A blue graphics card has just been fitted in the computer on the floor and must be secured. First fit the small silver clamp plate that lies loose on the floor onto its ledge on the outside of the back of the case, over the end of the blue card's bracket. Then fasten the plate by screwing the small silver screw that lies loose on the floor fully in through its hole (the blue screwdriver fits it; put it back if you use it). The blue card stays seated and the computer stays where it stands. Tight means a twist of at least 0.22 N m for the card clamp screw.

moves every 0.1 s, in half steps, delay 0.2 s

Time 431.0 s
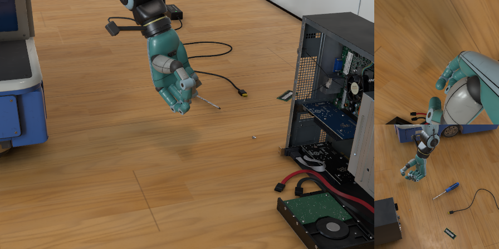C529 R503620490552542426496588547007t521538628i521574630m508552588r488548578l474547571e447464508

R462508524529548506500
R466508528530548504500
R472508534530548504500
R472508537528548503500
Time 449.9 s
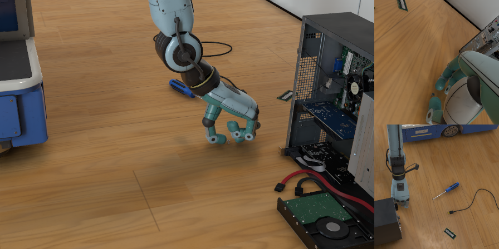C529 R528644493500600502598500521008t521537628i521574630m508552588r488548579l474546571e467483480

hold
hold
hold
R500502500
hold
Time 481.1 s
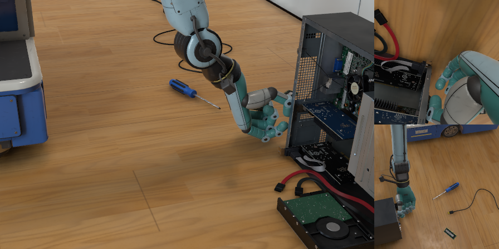C529 R559628493598518508481597515004t521541627i521574630m507551588r488548578l475546571e461489484

R499500502
R499500502t499493502
R494500501t500493503
R492502502t500494502
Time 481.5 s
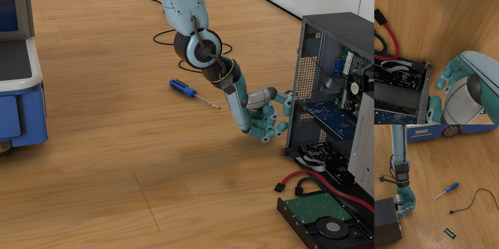C529 R558628493598518508481597515007t520538627i521574630m507551588r488548578l475546571e461489484

R492500502
R493502500
Rt501503499
Rt501505499
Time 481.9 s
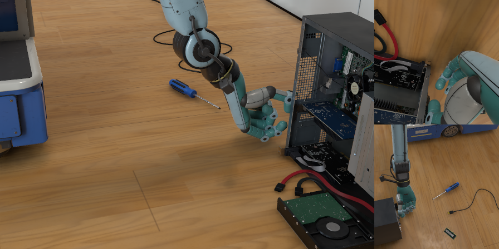C529 R558628494598518508481597515013t520532629i521574630m507551588r488548578l475546571e461489485

hold
hold
Rt500501500
hold
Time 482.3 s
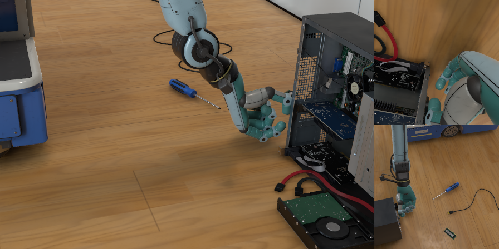C529 R557628494598518508481597515008t521537628i521574630m507551588r488548578l475546571e461489485

hold
R499500502
hold
hold
R498500499
hold
R500500496
R505500496
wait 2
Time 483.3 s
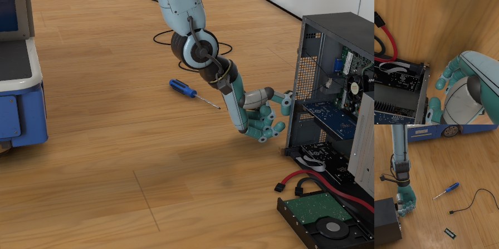C529 R557628493598518508481597515008t521537628i521574630m507551588r488548578l475546571e461489484

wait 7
R502500501
hold
hold
hold
hold
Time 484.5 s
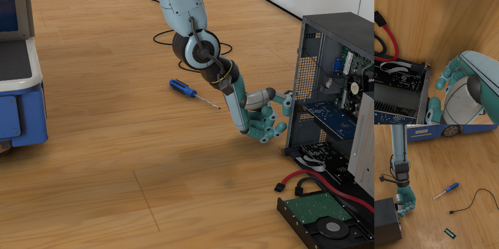C529 R558628493598518508481597515008t521537628i521574630m507551588r488548578l475546571e461490484

hold
hold
hold
R503498499
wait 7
R499500502
R495502504t499499500
R497506505
R500510504
R503508502
R504504500
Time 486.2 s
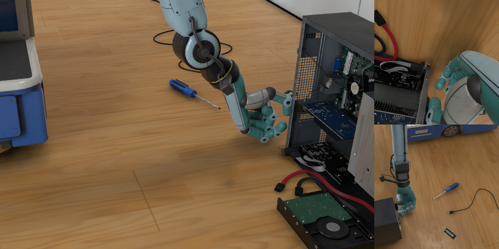C529 R558629494598518508481597515008t520537628i521574630m507551588r488548578l475546571e460490485

R503502499t501500500
hold
hold
hold
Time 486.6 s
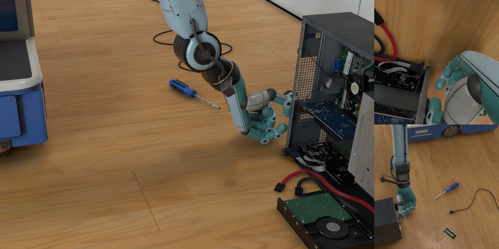C529 R558630494598518508481597515008t520537628i521574630m507551588r488548578l475546571e460491485

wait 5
R498498499
R498494499
hold
R500496500
hold
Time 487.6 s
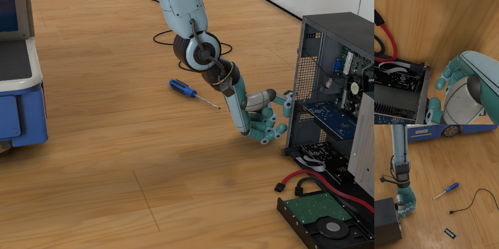C529 R558629494598518508481597515008t521537628i521574630m507551588r488548578l475546571e460491485

hold
R500496500
R500494500
hold
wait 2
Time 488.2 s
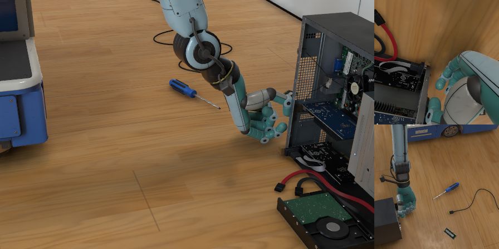C529 R558629494598518508481597515008t521537628i521574630m507551588r488548578l475546571e460490485

hold
R501496498
hold
R501494498
Rt499500500
hold
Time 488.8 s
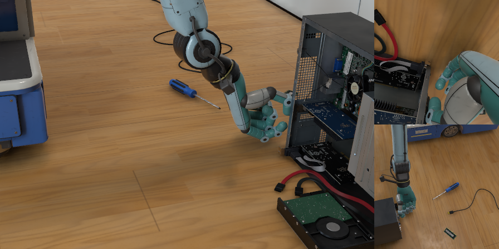C529 R558628494598518508481597515008t521537628i521574630m507551588r488548578l475546571e461489485

hold
Rt501500500
hold
hold
R500498500
R500496500
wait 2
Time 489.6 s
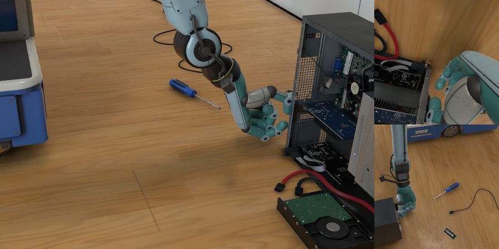C529 R558628493598518508481597515008t520537628i521574630m507551588r488548578l475546571e461489485

hold
hold
R501496498
R501494498t501499501
hold
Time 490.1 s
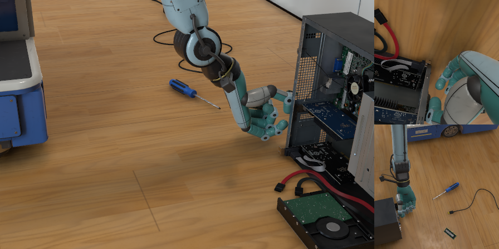C529 R558627493598518508481597515008t521537628i521574630m507551588r488548578l475546571e461488485

hold
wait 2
R501496498
R501494498
hold
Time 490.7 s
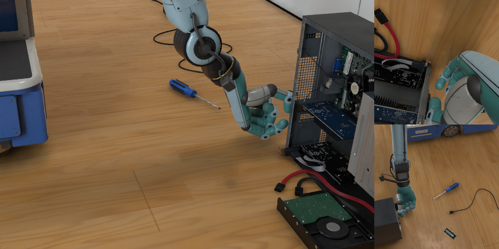C529 R558627493598518508481597515008t521537628i521574630m507551588r488548578l475546571e461488485

hold
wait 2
R501496498
R501494498
Rt501498501
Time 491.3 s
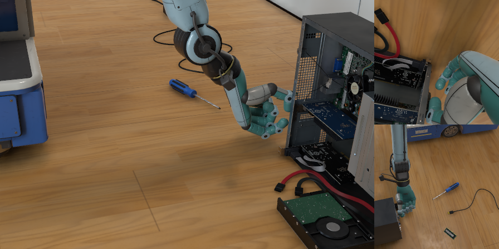C529 R558626493598518508481597515008t520538628i521574630m507551588r488548578l475546571e461487485

hold
hold
hold
Rt500501499
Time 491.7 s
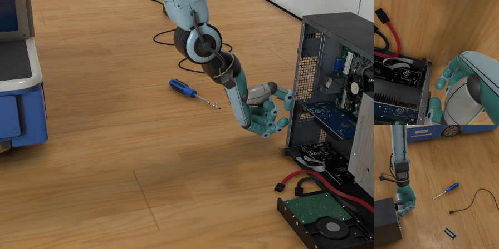C529 R558625493598518508481597515009t521536629i521574630m507551588r488548578l475546571e462486484

hold
hold
R497498501
R494498501t500502499
R491502504
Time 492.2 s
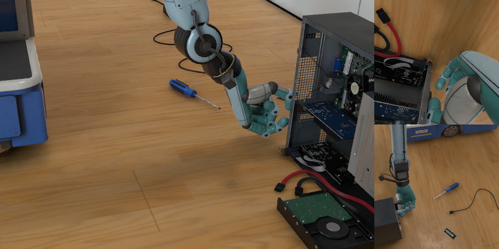C529 R558625493598518508481597515009t521536628i521574630m507551588r488548578l475546571e462486484

R490508505t500501500
R492518505
R495524504
R502526504
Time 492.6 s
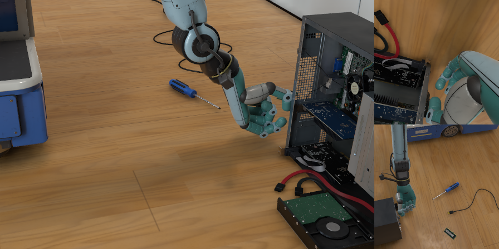C529 R557626494598518508481597515007t521538628i521574630m507551588r488548578l475546571e461487485

R508520502
R509512501
R507502497
R507492497
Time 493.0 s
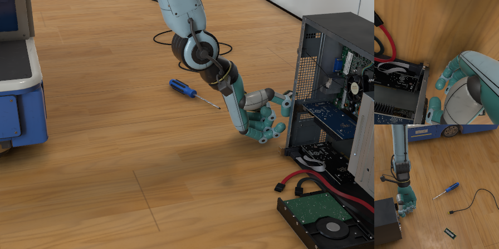C529 R557630494598518508481597515007t521538628i521574630m507551588r488548578l475546571e460490485

R502488497
R502484497
R502482497
R502480497
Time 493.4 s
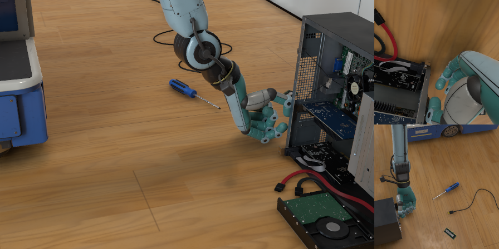C529 R558629494598518508481597515007t521538628i521574630m507551588r488548578l475546571e461490485

R502480497t500499500
R498484499
R496488500
R493498503
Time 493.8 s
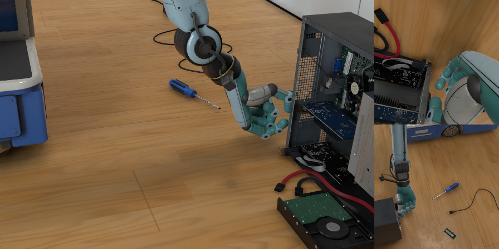C529 R558626493598518508481597515007t520538627i521574630m507551588r488548578l475546571e462487484

R490510505
R491518506
R494524506
R501526503
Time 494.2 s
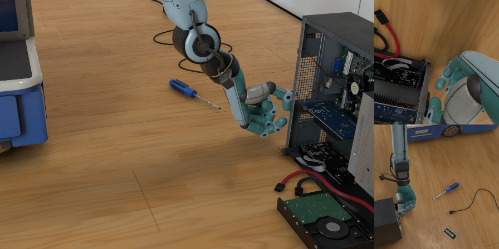C529 R557626494598518508481597515008t520537628i521574630m507551588r488548578l475546571e461487485

R506522501
R508512498
R507502497
R508492495
